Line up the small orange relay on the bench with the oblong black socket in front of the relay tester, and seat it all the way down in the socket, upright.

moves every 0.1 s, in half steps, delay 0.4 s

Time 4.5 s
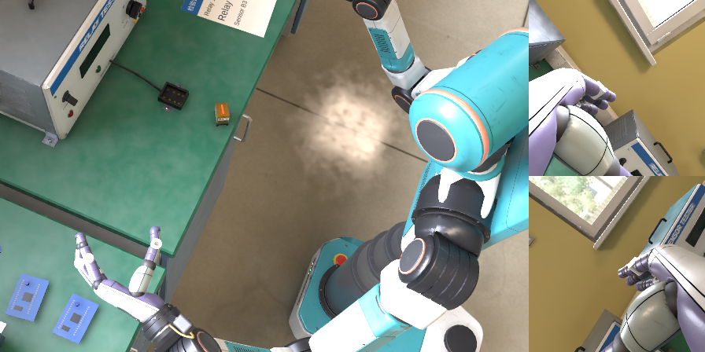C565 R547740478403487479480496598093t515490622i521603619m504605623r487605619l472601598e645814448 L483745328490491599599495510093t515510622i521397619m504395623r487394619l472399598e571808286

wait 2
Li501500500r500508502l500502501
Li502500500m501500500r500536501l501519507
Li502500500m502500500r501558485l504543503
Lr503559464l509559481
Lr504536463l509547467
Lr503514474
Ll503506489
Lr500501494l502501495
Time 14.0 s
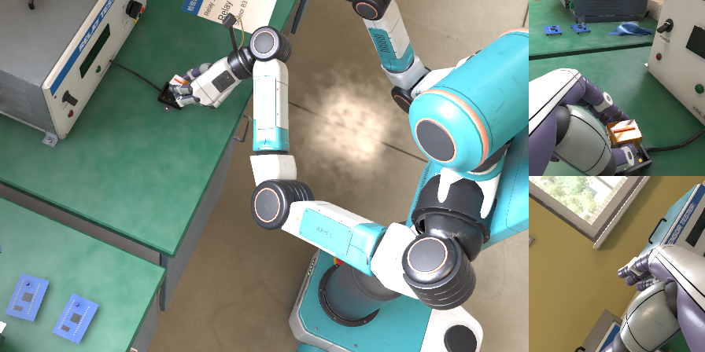C565 R547740479403487480480496598093t515490622i521603619m504605623r487605619l472601598e645814448 L503800431438573528542500591022t515472622i523436623m507435623r492471564l483469557e559789365

hold
L501500498
hold
hold
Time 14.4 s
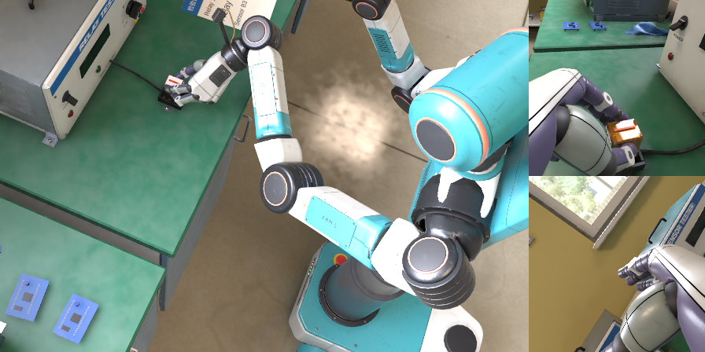C565 R547740478403487479480496598093t515490622i521603619m504605623r487605619l472601598e645814448 L501802433436573522533500594022t516472622i523436623m507435623r492471564l483469556e561785370

hold
L501504498
L501510498501500498500e492500494
L498514499e491498492
L498514499t502479492e492498494
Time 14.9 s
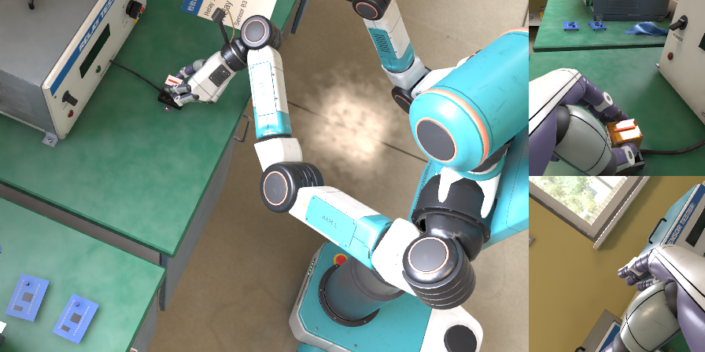C565 R547740478403487479480496598093t515490622i521603619m504605623r487605619l472601598e645814448 L501802432436573522533500594022t516472622i523436623m507435623r492471564l483469556e561785370

L501514498e494498495
L501512498e494498495
L500510500e495498496
L502508501e494498498
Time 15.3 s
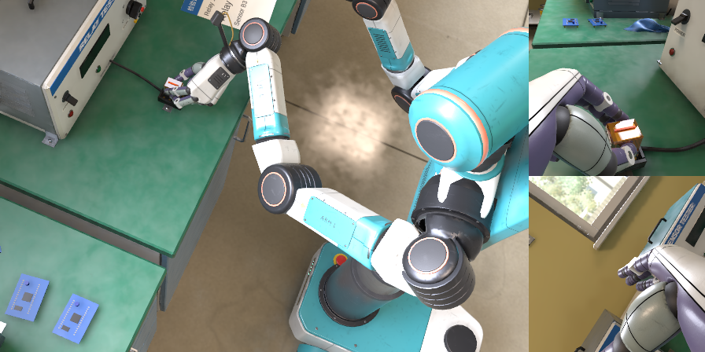C565 R547740478403487479480496598093t515490622i521603619m504605623r487605619l472601598e645814448 L501805432436574523533499594022t516472622i523436623m507435623r492471564l483469556e560785369

hold
L500504500
hold
hold
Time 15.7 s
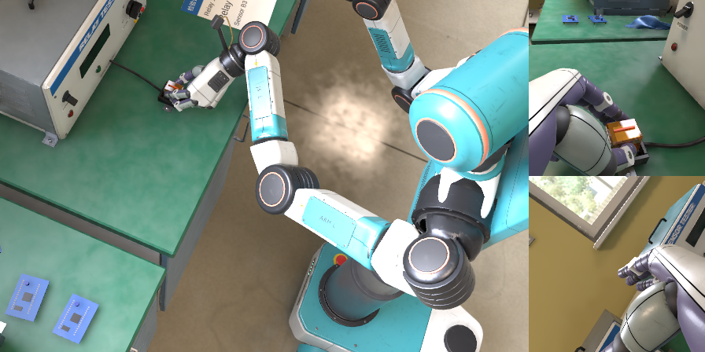C565 R547740478403487479480496598093t515490622i521603619m504605623r487605619l472601598e645814448 L501807432436573523533499594022t515472621i524436623m507435623r492471564l483469556e558785368

Lt501489497i499506499m499505498r500500499
Lt500500501i500499500m500499500r500500501
Lt500501500r499500500
Lr500500499
Lt500500499i500499500m500499500r500500499
Lt500501500
Lt500505500i500495500m500495500r500500501l500500501
Lt500506500i500493500m500495500r499499505l500500502
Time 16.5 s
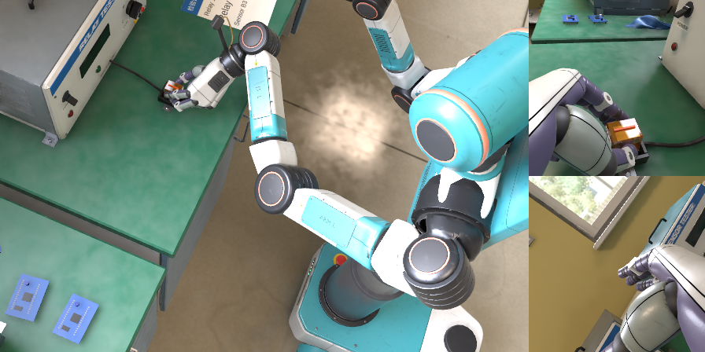C565 R547740478403487479480496598093t515490622i521603619m504605623r487605619l472601598e645814448 L501808432436574523533499594025t516474622i524434623m507433623r492471565l483469556e558785368

Lt500503500i500495500m500496500r499499506l500500508
Ll500501508
Lr500499503l500499509
Lr500499503
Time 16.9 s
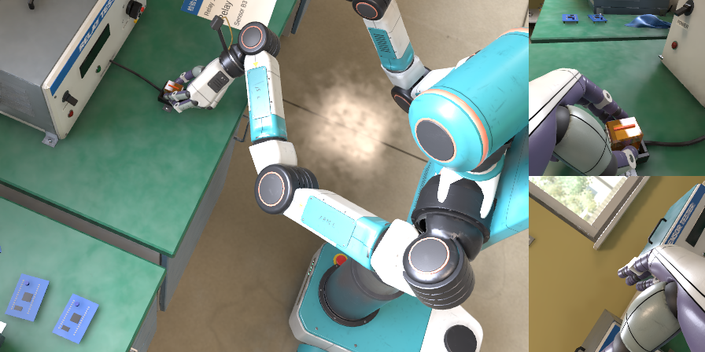C565 R547740478403487479480496598093t515490622i521603619m504605623r487605619l472601598e645814448 L501808432436574523533499594034t516478622i524429623m507429623r492471566l483469557e558785368

L500490500t500502500i500497500m500497500r500499503l500498505
L500476500t500505500i500494500m500493500r500499503l500498504
L502454501t500509500i500491500m500491500r500499503l500499502e511500509
L502432501t500510500i500490500m500490500r500500502l500499502e535508524
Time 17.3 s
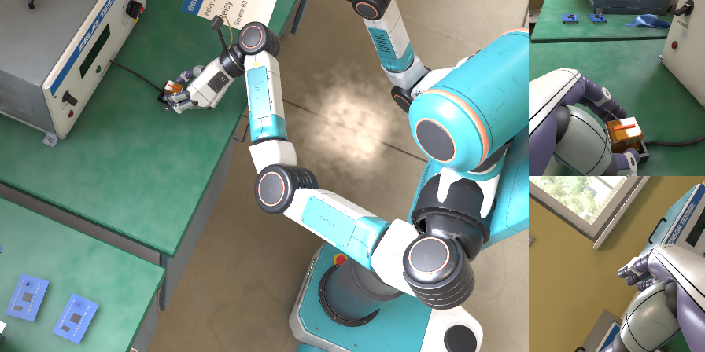C565 R547740478403487479480496598093t515490622i521603619m504605623r487605619l472601598e645814448 L501808432436574523533499594036t516479622i524427623m507427623r492470574l482469566e558785368

L501432498t500509500i500492500m500492500e540508527
L500446497e526500522
L498466496e515498513
hold
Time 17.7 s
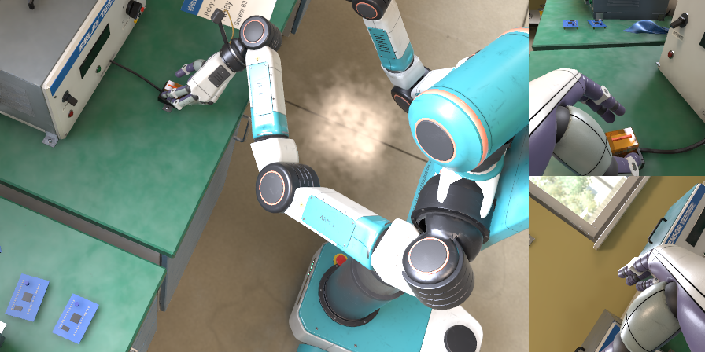C565 R547740478403487479480496598093t515490622i521603619m504605623r487605619l472601598e645814448 L501799433437574523533499594054t516487622i524417623m507418623r492468578l482468570e561785370

hold
L500500500
hold
hold
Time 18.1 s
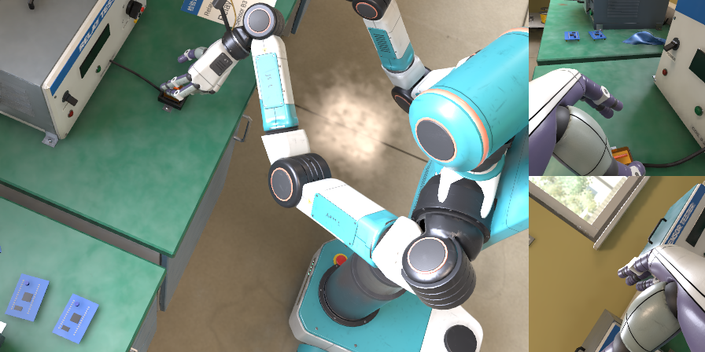C565 R547740478403487479480496598093t515490622i521603619m504605623r487605619l472601598e645814448 L501791432437574523533499594064t515492622i524413623m507413623r492469578l482467570e565785374

hold
hold
hold
hold
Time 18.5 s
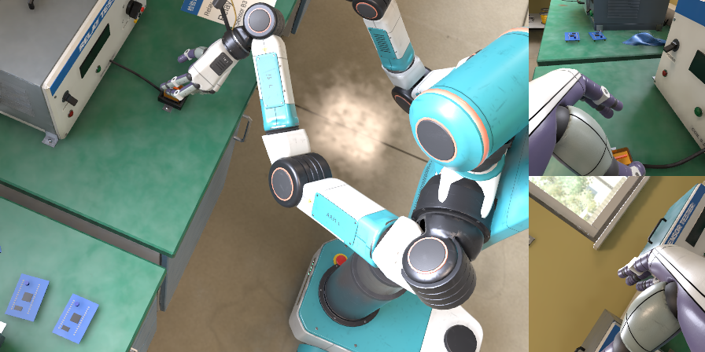C565 R547740478403487479480496598093t515490622i521603619m504605623r487605619l472601598e645814448 L501791432436574523533499594064t515492622i524413623m507413623r492469578l482467570e565785374

hold
hold
hold
hold
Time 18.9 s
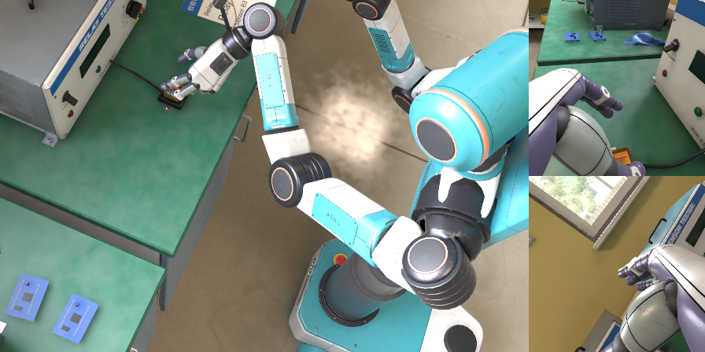C565 R547740478403487479480496598093t515490622i521603619m504605623r487605619l472601598e645814448 L501791432436574523533499594064t515492622i524413623m507413623r492469578l482467570e565785374

done
